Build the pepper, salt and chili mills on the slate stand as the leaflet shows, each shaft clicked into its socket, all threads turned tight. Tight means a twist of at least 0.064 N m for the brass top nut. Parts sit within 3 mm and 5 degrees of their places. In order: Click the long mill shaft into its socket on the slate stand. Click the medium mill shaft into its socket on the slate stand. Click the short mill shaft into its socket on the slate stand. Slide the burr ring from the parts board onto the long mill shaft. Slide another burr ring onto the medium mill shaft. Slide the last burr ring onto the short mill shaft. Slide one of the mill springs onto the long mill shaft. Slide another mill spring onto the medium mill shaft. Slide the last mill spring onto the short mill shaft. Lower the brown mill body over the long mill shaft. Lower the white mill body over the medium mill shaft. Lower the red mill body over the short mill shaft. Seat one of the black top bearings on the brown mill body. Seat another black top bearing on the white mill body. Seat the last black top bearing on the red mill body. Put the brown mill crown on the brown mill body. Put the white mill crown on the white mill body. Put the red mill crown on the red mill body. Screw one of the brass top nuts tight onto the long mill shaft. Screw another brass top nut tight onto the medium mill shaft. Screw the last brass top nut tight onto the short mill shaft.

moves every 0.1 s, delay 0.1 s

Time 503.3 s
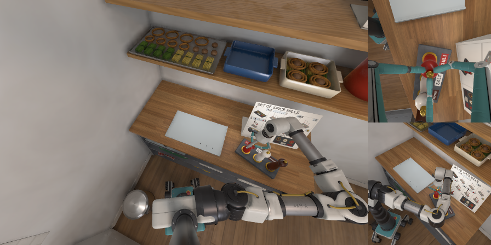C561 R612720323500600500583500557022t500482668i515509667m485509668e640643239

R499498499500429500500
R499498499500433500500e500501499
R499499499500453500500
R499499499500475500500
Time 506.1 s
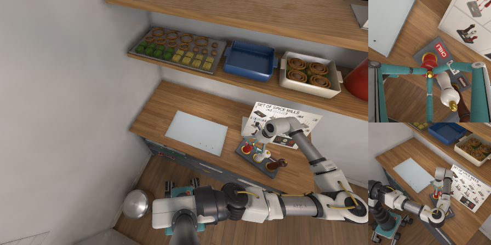C562 R612720323500600500592500460014t500487667i512507667m488507667e640644239

R499498499500571500500
R499498499500571500500e500500499
R499498499501571500500
R499498498501558500500
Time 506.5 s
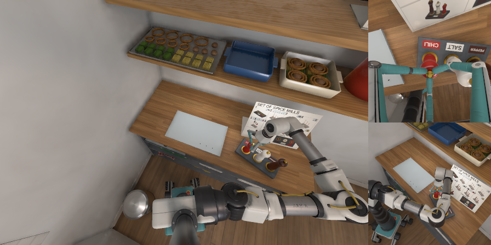C561 R612720323500600500543500410014t500487667i512507667m488507667e640643239

R499498498500536500500
hold
Rt500502499i496499498
Rt500503499
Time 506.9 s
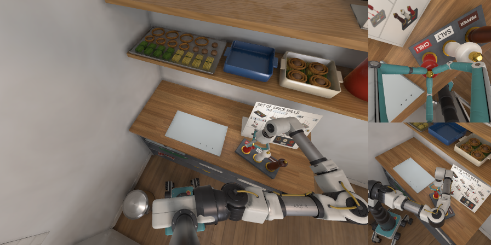C561 R612720323500600500482500402014t500487667i512506667m488506667e640643238

Rt500502499i497500498m502499499
Rt500502499i498500499
Rt500501500i499500500m501500500
R499498499501498500500t500499500i501500500m499500500
R499498499501497500500t500499500m499501500
R499499499500494500500t500498500i502501500m498501500
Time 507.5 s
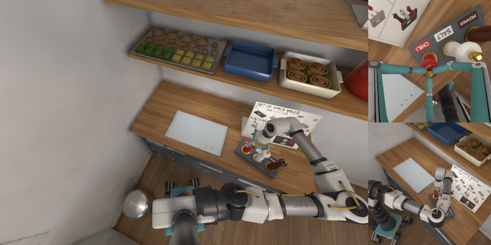C561 R612720323500600500483500402016t500486668i512507667m487507668e640643238

R499499499500482499500t500497500i502501500m498502500
R499499499500467499500i502501500m498501500
R498499499500454500500
R498498499500451500500
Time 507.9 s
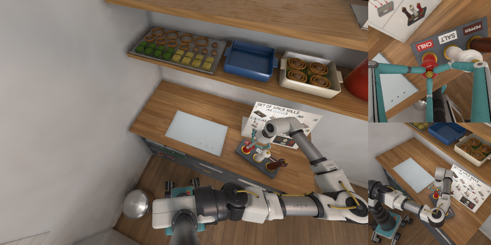C561 R612720323500600500507500400021t500483668i514508667m485508668e640642239

R499498499500464500500e500503500
hold
R499499499
hold
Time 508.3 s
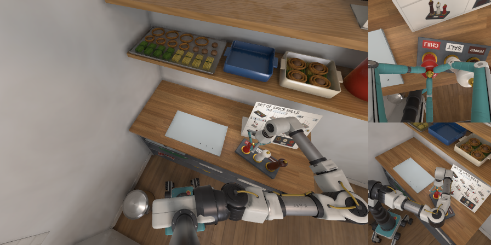C561 R612720323500600500544500410022t500483668i515508667m485508668e640643239

hold
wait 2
Rt500505500i496498500m505498500
hold
Rt500505500i496498500m505498500
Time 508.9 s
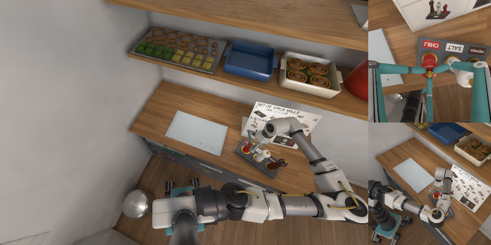C561 R612720323500600500544500410017t500485668i513507667m487507668e640643239

Rt500501499i499500499m501499499
Rt500505496i494497496m506496496
Rt500510493i489493493m511493493
Rt500512492i486492491m514492491
hold
Rt500511494
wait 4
R498497499
hold
hold
R498497499501521500500
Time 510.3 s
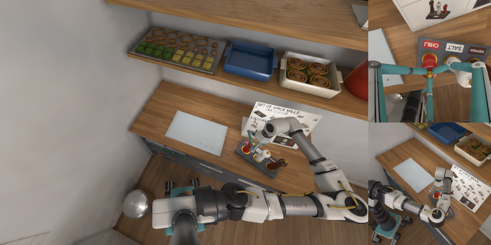C561 R612720323500600500544500410013t500488666i511507667m489506667e640643239

R499497499501544500500
R498498498500562500500
R498498498500567500500
R498498499500568500500e500500500
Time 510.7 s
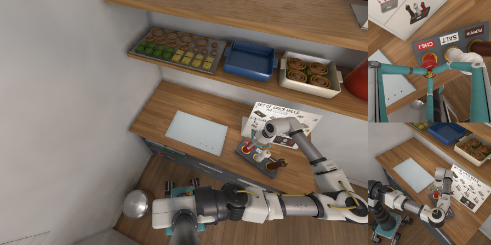C561 R612720323500600500507500400012t500488666i512506667m489507667e639643239

R498498499501568500500
R498499499501568500500
R498499499501566500500
R498499499500557500500
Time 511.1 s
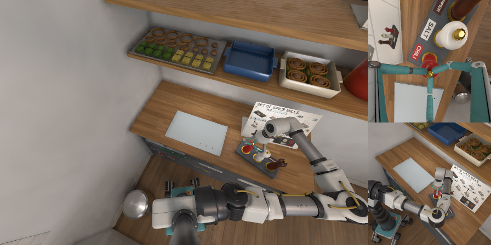C561 R612721323500600500433500425012t500488666i512506666m490507667e639642239

R498499499500547500500e500501499
R498499499500540499500
R498499499500537499500t500510495i485495492m513491491
R498499499500536499500
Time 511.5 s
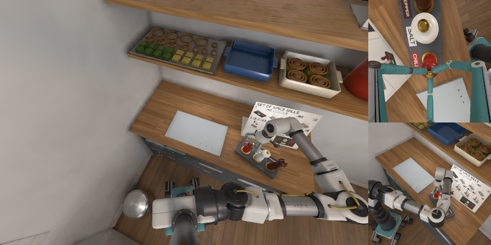C561 R612721323500600500402500482013t500488666i512504666m490508667e639642239

R498499499500534500500
R499499499500524500500i483497492m512489491
R499498499500513500500
hold
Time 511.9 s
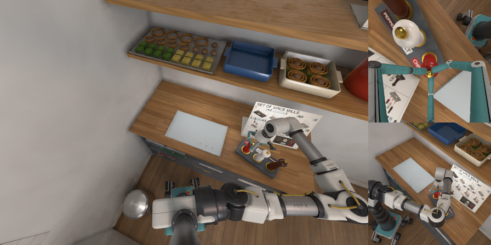C561 R612721323500600500401500517013t500488667i513504666m491509667e639642239

hold
Ri484497492m511487491
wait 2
R499499498500509500500m510486491
R499499498500516500500
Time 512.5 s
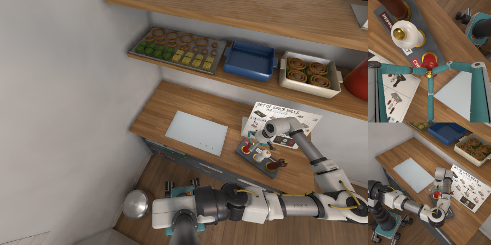C561 R612720323500600500402500519013t500488667i511506666m491509667e639642239

R499499498500516500500
hold
Rm510485491
hold
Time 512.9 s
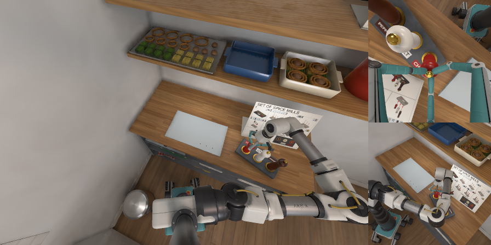C561 R612721323500600500406500533012t500488667i510507666m491509667e639641238

Rm509484490
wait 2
R499499499500500499500t500505498i492498497m505492496
R499499499500499499500t500501500i500500501m501500500
Rt500499500i501500500m499500500
R499499499500497500500t500498500i501501500m498501500
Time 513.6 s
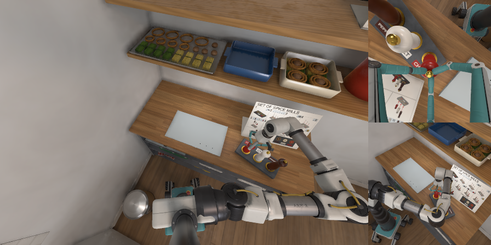C561 R612720323500600500406500533013t500487667i510507667m491509667e640642239

R498498499500493500500t500498499i502501499m498501500
R498497499501489500500
R498500499501490500500
R499505499i501500500m498499500
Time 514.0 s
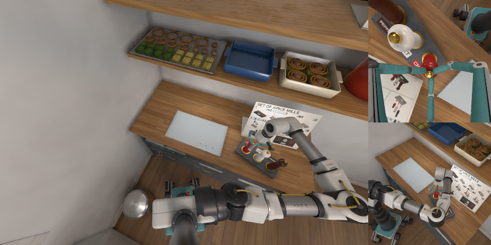C561 R612720323500600500404500527018t500484667i513508666m489511667e640641239

R499509499
R499511499t500500501
R499514499
R499517499499500500500t500500501i499499501m499496501
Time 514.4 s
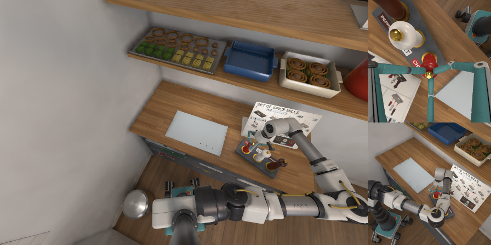C561 R612721324500600501402500522018t500484665i513508665m489511665e640641239

R499518499t500503500i496497500m503494500
Rt500506499i492495498m507492498
Rt500511496i487492495m512490495
Rt500513494i485491493m514489493
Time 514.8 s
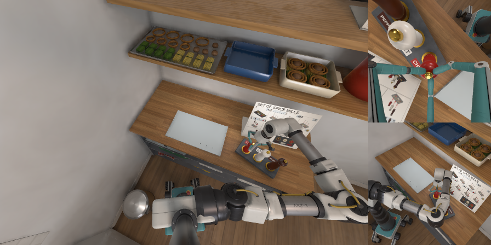C561 R614722325501600501402501522015t500485663i512507663m490508663e641641240

Rt500507499i492495498m508493498
Rt500506500i493495499
R499512499t500503500i496497500m504496500
R499507499t500501500i499500500m501500500
R499502499t500499500i500500501m500500501e500502500
